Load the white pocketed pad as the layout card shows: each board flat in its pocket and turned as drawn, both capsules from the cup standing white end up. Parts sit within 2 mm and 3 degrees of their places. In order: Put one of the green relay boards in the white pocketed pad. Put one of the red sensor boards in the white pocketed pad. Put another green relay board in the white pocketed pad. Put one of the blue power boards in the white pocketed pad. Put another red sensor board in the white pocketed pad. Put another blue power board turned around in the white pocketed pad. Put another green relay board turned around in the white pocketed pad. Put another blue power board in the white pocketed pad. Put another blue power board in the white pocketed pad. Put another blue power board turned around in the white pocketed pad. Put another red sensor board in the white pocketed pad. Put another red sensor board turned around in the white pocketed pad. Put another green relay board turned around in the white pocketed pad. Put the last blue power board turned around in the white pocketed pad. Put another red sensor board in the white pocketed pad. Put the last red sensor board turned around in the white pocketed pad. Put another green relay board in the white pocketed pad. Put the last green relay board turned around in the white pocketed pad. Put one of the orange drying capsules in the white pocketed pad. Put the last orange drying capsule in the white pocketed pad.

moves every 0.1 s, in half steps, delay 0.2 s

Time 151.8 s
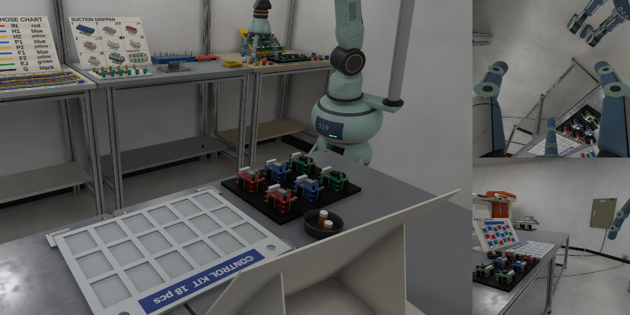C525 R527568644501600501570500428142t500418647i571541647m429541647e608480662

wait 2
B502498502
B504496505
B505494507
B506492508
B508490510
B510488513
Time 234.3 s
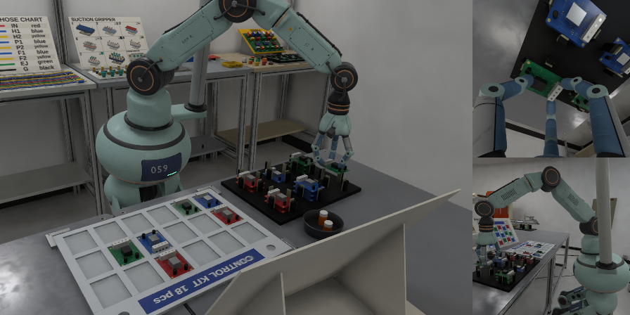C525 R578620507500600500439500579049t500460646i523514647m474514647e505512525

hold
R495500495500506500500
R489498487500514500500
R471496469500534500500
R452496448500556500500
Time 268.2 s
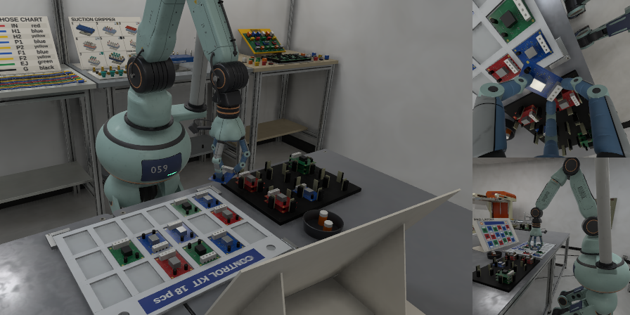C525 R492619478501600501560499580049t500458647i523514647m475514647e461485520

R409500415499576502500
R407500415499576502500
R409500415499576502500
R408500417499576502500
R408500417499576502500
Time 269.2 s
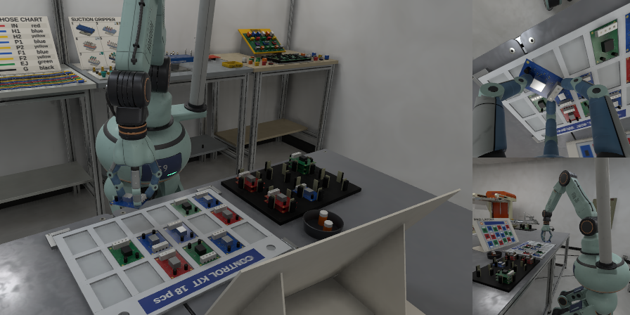C525 R441619434501600501586500450049t500458647i523514647m475514647e446495498

R420506429498556501500
R437524444499540502500
R459542460499522502500
R479550480
R493550494
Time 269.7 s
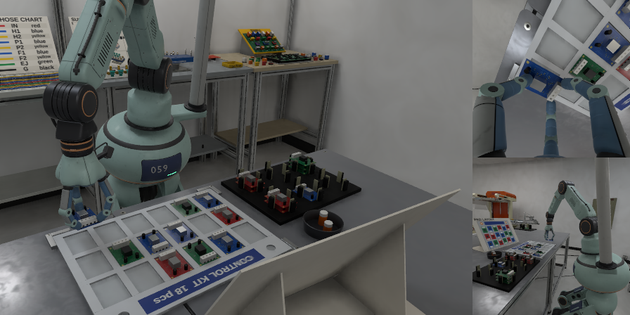C525 R424624419500600501561501421049t500458647i523514647m475514647e438505485

R501534498
R500518500
R500506500
hold
hold
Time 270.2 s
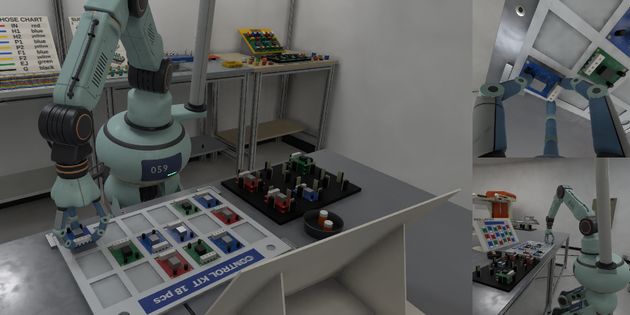C525 R423632418500600500561500421049t500458647i523514647m475514647e437510481

R502502501
R501504502500502500500
R501510502
R502514501
R500514500
R500512500
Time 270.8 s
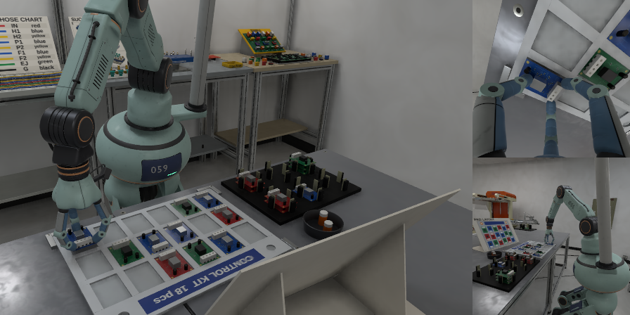C525 R423634418500600500560500420049t500458647i523514647m475514647e437511480

R500508500
R500504500
hold
hold
Rt500502499i498499499m503499499
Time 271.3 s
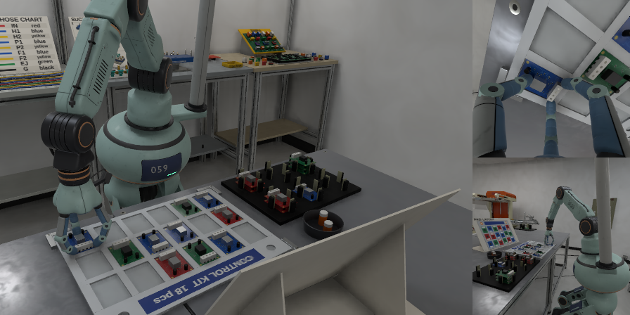C525 R423636418500600500560500420049t500458647i524514647m475514647e437512479

Rt500501500i499500500m501500500
Rt500499500i501501500m499500500
Rt500496500i503502500m497501500
Rt500494500i504502500m495502500
Rt500492500i515508500m487508500
Rt500497500i513507500m489507500
Rt500503500
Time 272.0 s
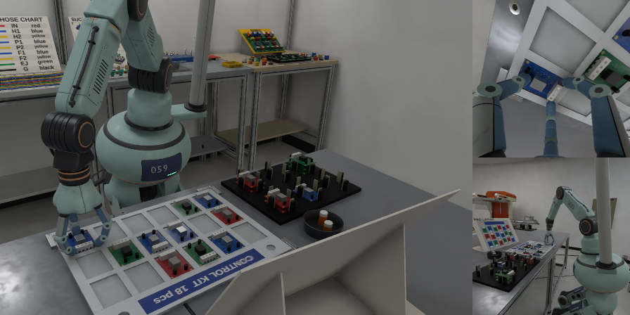C525 R423636418500600500560500420063t500452647i530517647m469517647e437512479

Rt500505500
R500496500i501501500
R500490500
R503468503
R510448509500498500500
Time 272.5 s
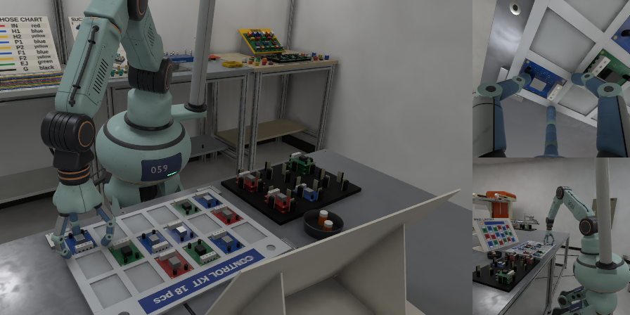C525 R424634419500600500560500420073t500455647i539522647m461522647e437511480

R526438526500490500500
R544438543500482500500
R565456559500476500500
R580476573502470501500
R590490582502468501500
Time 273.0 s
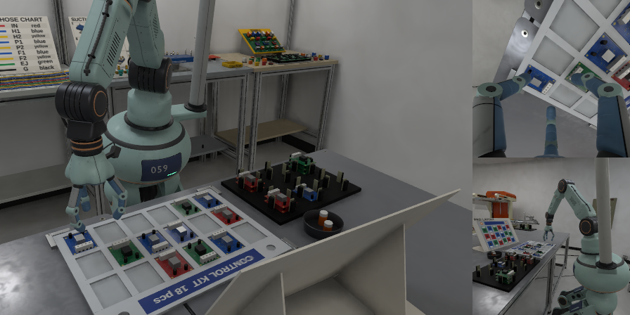C525 R436620429500600499572500430073t500455647i538522647m461522647e442499492

R590498582501470498500
R591502585501468498500
R590502582502468501500
R588500580502470501500
R590500582502470499500
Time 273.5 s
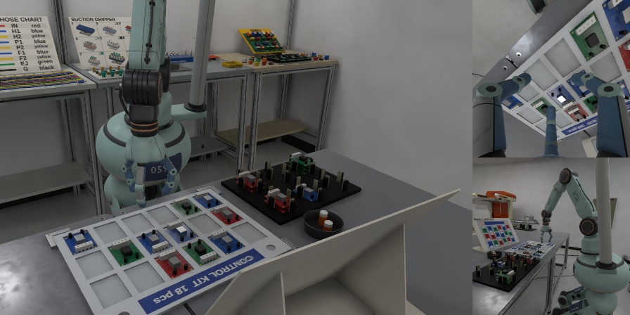C525 R461619452499600499589501455073t500455647i538522647m461522647e452490506

R589500584502470499500
R591500585502468499500
R590500582501468498500
R590500580501470498500
R590502580502470499500
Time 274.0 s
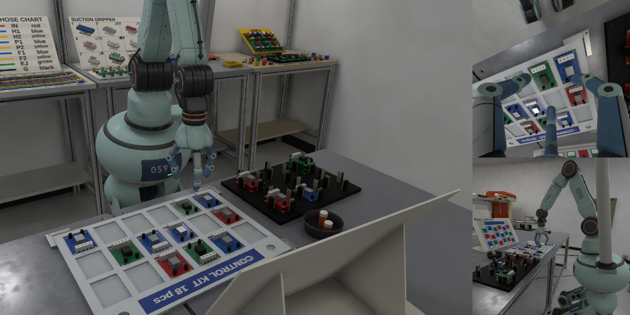C525 R486619474499600499599501483073t500455647i538522647m461522647e458486518

R590502582502470499500
R588500580502472499500
R585502577502474499500
R568504562502482499500
R548506544502490499500
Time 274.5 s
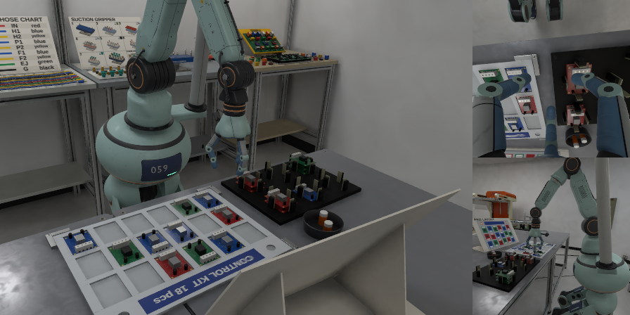C525 R509619495499600499600501509073t500455647i538522647m461522647e466486524

R529504524
R512502508
R504502501501500498500
hold
hold
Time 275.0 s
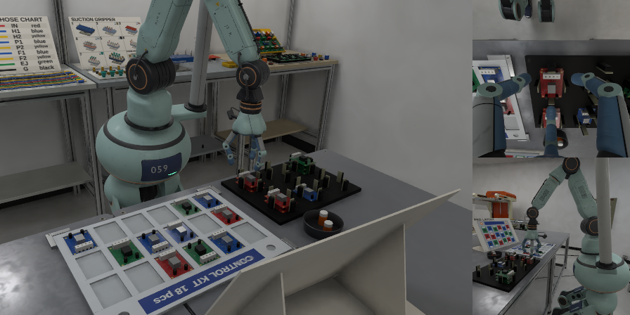C525 R515620500500600500599500512073t500455647i538522647m461522647e469487524

hold
R499502502
R499506502
R499516502
R500524500
R500530500
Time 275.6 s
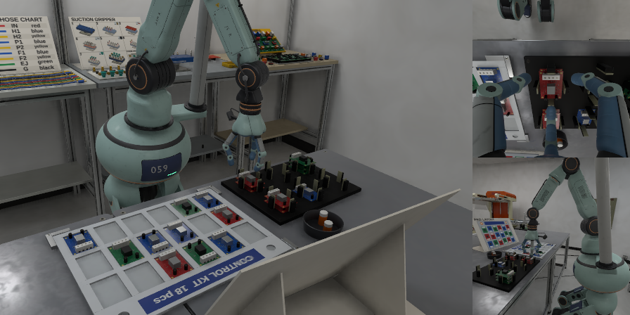C525 R514623500500600500599500513073t500455647i538522647m461522647e470487524

R500534500
R500528500
R500520500
R500510500500498500500
hold
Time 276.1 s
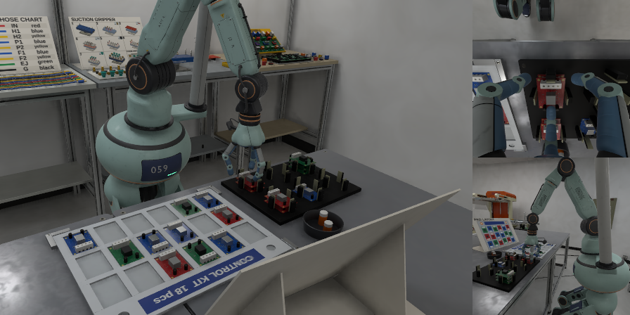C525 R514630500500600500599500513073t500455647i538522647m461522647e475491520

hold
Rt500505500i496497500m505498500
hold
Rt500505500i495497500m505497500
Rt500506500i495497500m505497500
Rt500506500i495497500m500500499
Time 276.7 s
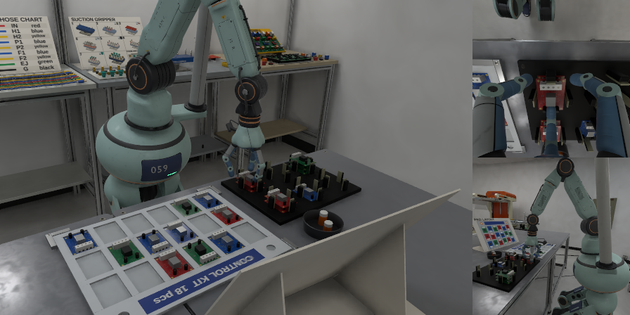C525 R514630500500600500599500513065t500460647i535520647m465521647e476491520

Rt500506500i495497500
Rt500506500i495497500
Rt500506500i495497500
Rt500506500i495497500
Rt500506500i495497500
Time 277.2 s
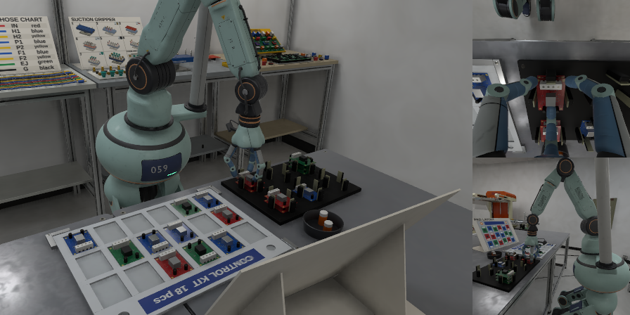C525 R514630500500600500599500513053t500470647i528516647m464521646e476491520

Rt500503500i495497500
R500498500t500503499i496498499m503498500
R500492500i497498498
R500474500
R500458500
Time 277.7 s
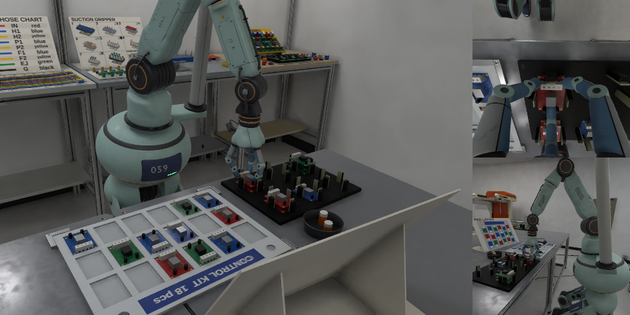C525 R514629500500600500599500513049t500473647i525515647m464521646e475491521

R500458500
R500468500
R500482500
hold
hold
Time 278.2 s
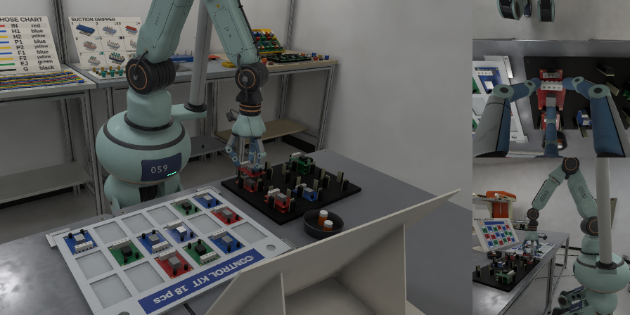C525 R514620500500600500599500513049t500473647i525515647m464521647e469487524

hold
R495500497
R486498490
R466496474
R446494456
R425494440
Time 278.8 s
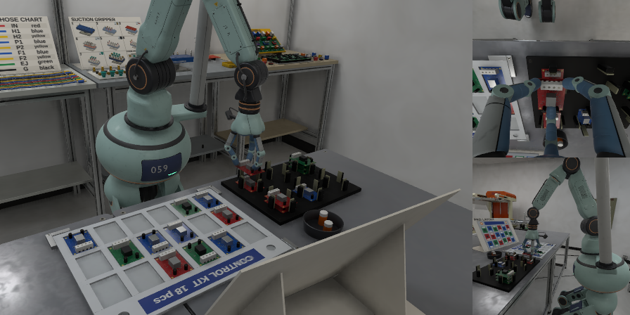C525 R511620498500600500599500513049t500473647i525515647m464521647e467486524

R411498430
R402500424
R401500423498498501500
R402500424
R404500424i498497499m504499499
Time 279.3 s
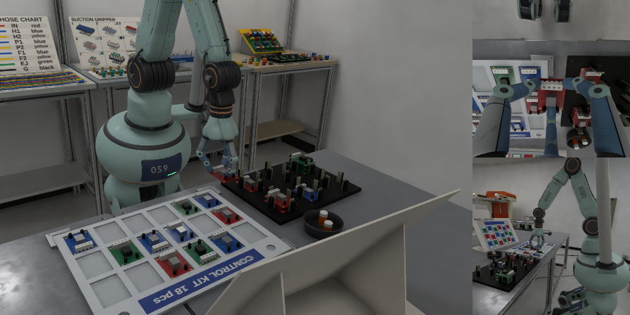C525 R489619481501600501599499513049t500473647i525515647m464521647e458484521

R403500422
R403500422499498502500
R402500424
R402500424
R402500424
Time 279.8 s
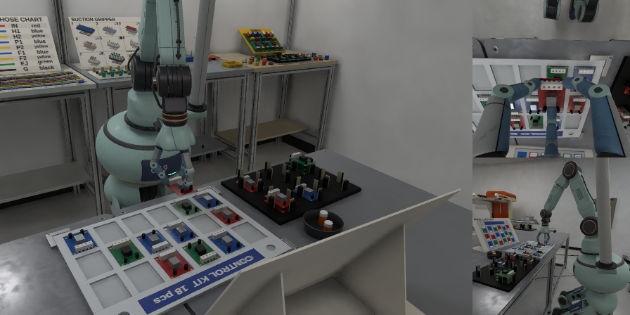C525 R460619459501600501599499515049t500473647i526514647m466521646e452487512

R402500424
R409506430
R423514440499498504500
R446532456i497499500m502498500
R466550472
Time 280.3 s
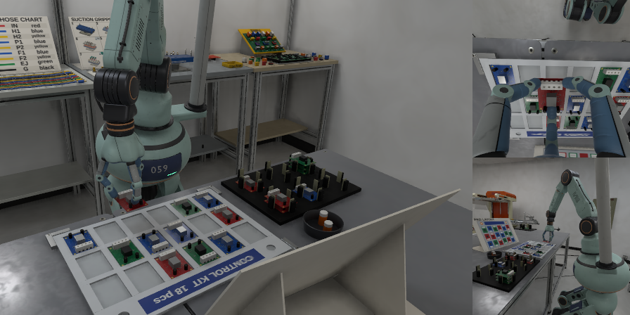C525 R435620440501600501599499515049t500473647i526514647m466521646e444493499

R485554486
R497546495
R502530501
R502510501
R500502500
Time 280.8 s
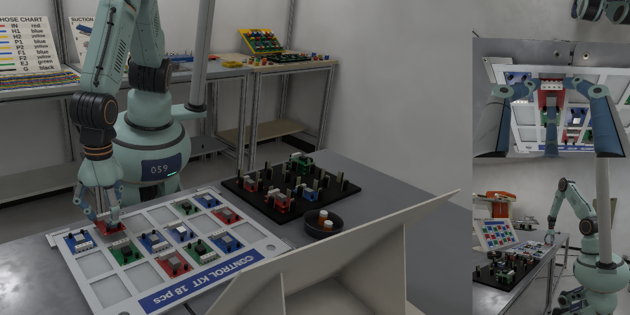C525 R430632437500600501599500516049t500473647i525515647m465521647e441501490

hold
hold
R499502502498502499500
R499504502
R500508500
R500512500
